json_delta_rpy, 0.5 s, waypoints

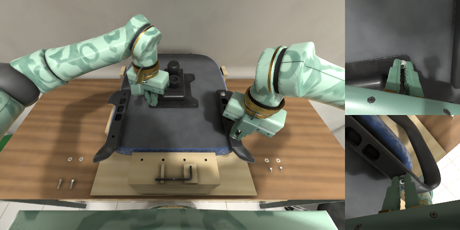R 320 -177 1034, -1 0 -100, -54 -84 0, 9. L 455 69 1017, -1 0 -100, 38 92 -1, 9. Base. Head 0 54. Camera 132 0 1387, 58 0 -81, 0 -100 0

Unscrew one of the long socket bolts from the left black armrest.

{"right": {"position": {"x": -1.4, "y": -1.0, "z": -0.5}, "rotation": {"roll": 0.2, "pitch": -0.1, "yaw": 63.0}, "grip": 0.00}, "left": {"position": {"x": -0.5, "y": 1.0, "z": 0.6}, "rotation": {"roll": 0.5, "pitch": -0.3, "yaw": 63.1}, "grip": 0.00}, "base": {"forward": -0.1, "left": -0.1, "turn_left": 0.0}}
